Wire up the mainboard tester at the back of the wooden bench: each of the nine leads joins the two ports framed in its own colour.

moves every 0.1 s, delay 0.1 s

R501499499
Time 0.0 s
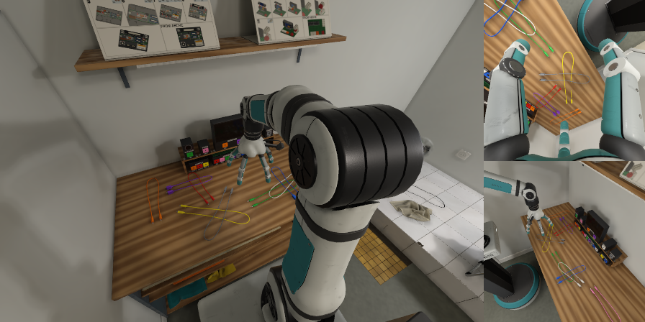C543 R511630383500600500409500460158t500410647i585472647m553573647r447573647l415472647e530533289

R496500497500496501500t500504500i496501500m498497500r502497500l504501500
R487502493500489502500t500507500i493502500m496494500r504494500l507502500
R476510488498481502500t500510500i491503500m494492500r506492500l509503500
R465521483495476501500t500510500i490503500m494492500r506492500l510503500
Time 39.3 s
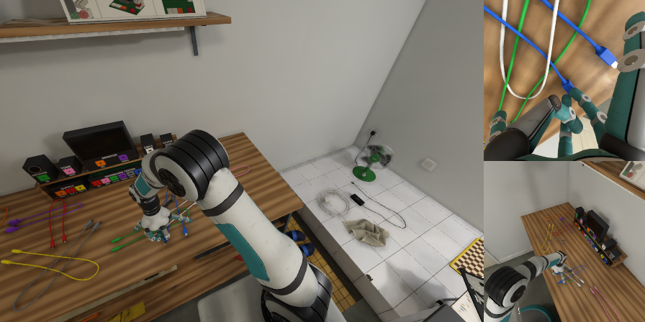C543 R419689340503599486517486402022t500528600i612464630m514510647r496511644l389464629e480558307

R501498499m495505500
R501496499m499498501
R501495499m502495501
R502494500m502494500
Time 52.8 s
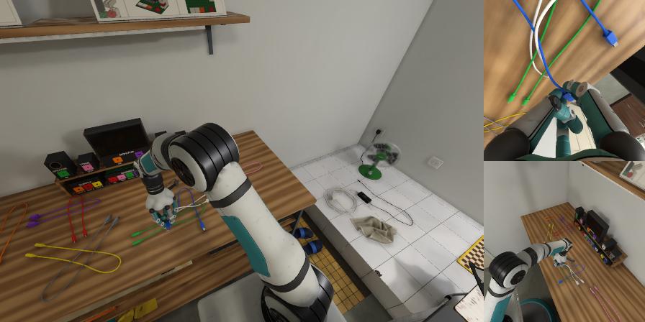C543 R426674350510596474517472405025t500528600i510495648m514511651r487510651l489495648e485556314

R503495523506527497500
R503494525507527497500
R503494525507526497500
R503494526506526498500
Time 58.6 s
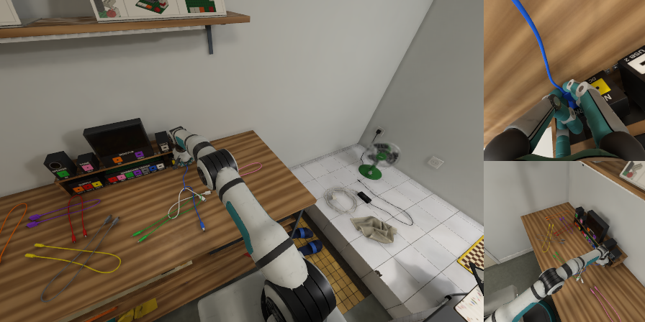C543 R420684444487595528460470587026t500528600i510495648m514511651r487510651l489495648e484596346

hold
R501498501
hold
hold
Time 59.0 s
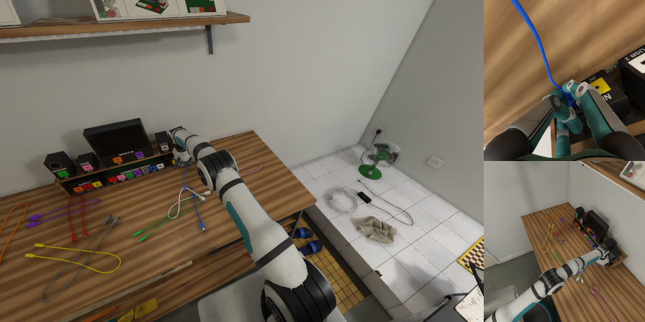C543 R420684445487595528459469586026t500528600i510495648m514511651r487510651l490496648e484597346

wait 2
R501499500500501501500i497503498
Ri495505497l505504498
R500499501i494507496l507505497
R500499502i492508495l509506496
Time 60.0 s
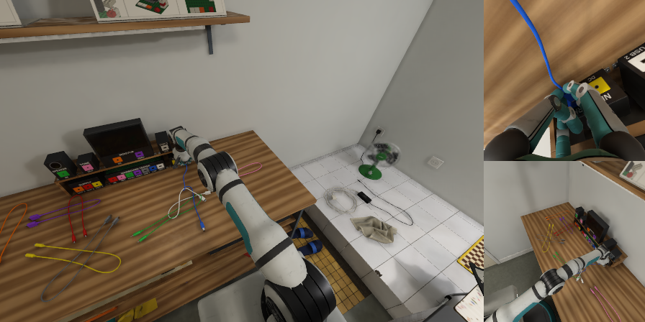C543 R420685446487595528460469587026t500528600i509497648m514511651r487511651l492497648e484600347

hold
R500498503
R500498504
R499498504
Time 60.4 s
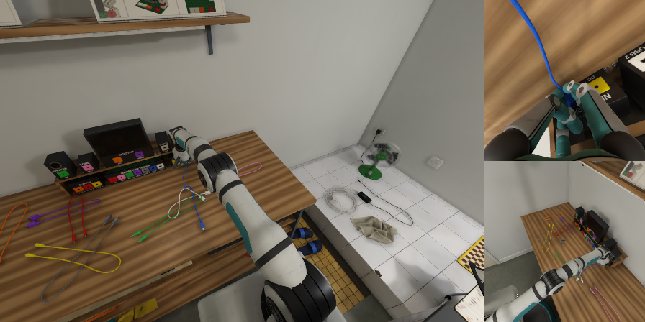C543 R419685446487595528460469587026t500528600i509497647m514511651r487511651l492497648e484600347

R499499505
R499499505
R499498506
R499498506i497501498l501502498
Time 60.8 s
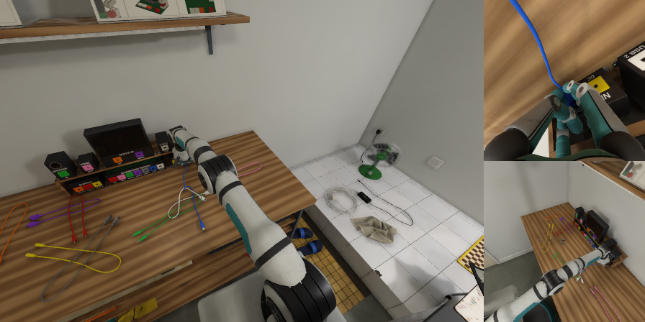C543 R419685447487595527460470587026t500528600i509497648m514511651r487510651l492496648e483603348

R499499505i496502498l501503497
R499499506i495504496l501505496
R499499505i493507496m487498496r513498496l503508495
Ri493511495m488500497r514500496l506512494
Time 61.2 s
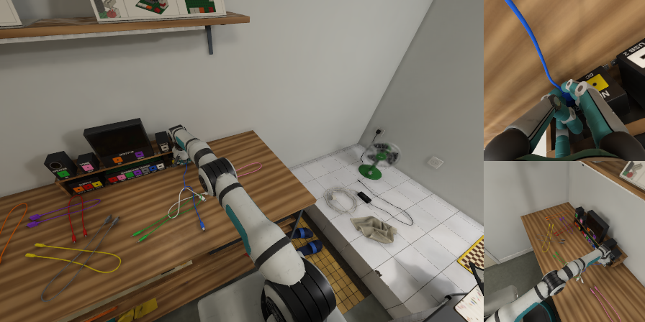C543 R418684448487595527460470587024t500528600i508493647m513508650r486508650l490494647e483607348

R500499504i493515494l508515494
hold
hold
Ri499504500l503503500
Ri499506499l505505500
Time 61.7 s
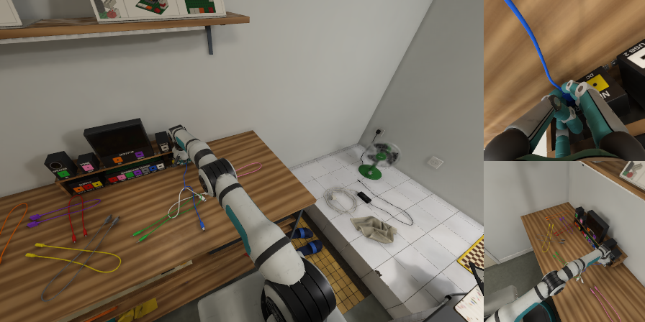C543 R418684448487595527460470587024t500528600i508495647m513509651r486509650l490495647e483608349

Ri498509499l507508499
R501499502i497513497l508512496
R502500499i496516495l509515493
R502500498i494517493r513497496l508516491
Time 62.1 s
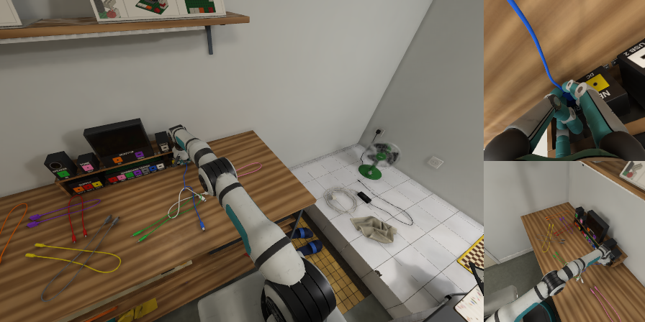C543 R419684448487595527460470587025t500528600i509496648m514510651r487510650l492496649e483606348

R502499497
hold
R501498499
hold
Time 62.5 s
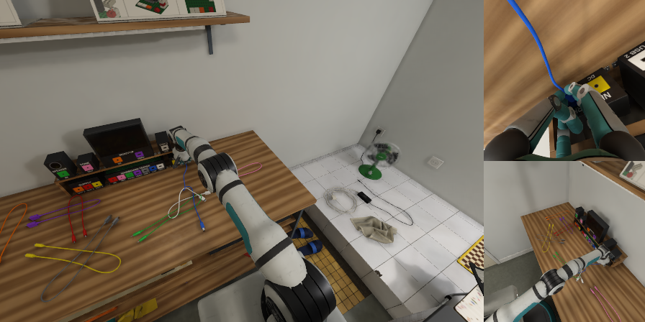C543 R419684446487595528460469586028t500528600i510501647m514514652r487514652l492501647e484601347

hold
Ri511496501m502502500r497505501l489496501
Ri510493501m505511500r494510500l490493501
Ri510492501r495511500l490492501
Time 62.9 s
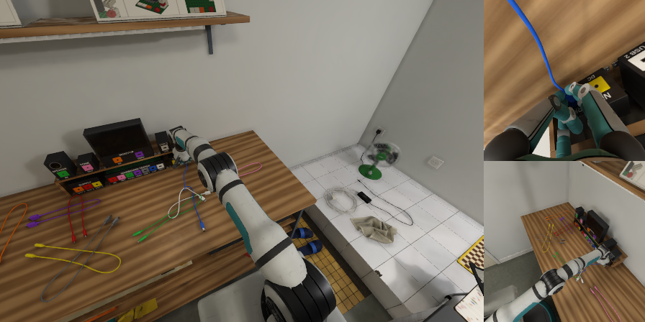C543 R419684446487595528460469586030t500528600i510501647m514515653r487514652l491501646e484600347

Ri510493500m503512500r496512500l490493500
Ri505498500m503508499r498506498l493497500
Ri502500500m503508498r497505498l496500500
Ri500501500m503506498r498503497
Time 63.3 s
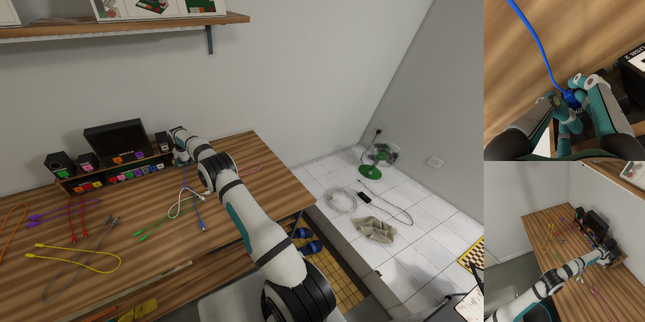C543 R419685446487595528460469586040t500528600i522494647m517522650r483522650l478493647e484600347

Ri499501500m502504499r499501498
Rm502503501r501500500l501501500
Rm502503504r501499503
Rm498498503r505495502
hold
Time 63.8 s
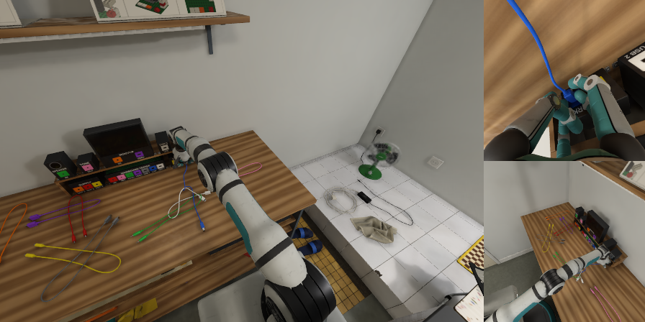C543 R419685446487595528460469586038t500528600i522495647m517520648r483521648l478495647e484600347

Rm497500501r500500501
R502494498m498502500r498503500
R503492497m499503499r497506500
R502493498m499503498r498503500
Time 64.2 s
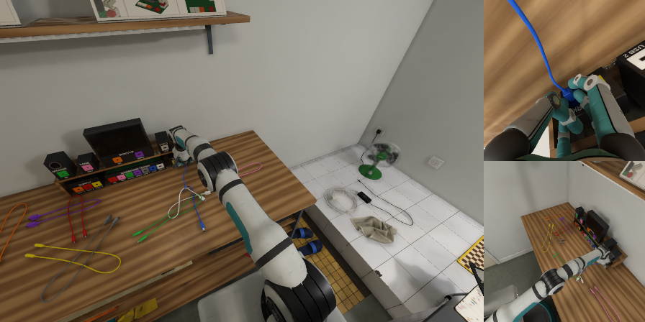C543 R419683446487595528460469586036t500528600i521495647m515520651r484520650l479495647e484600346

Rm501502498r499501499l500499500
Rm502501499r500500498
R502496498m504501500r501500498
R504486493m505502500
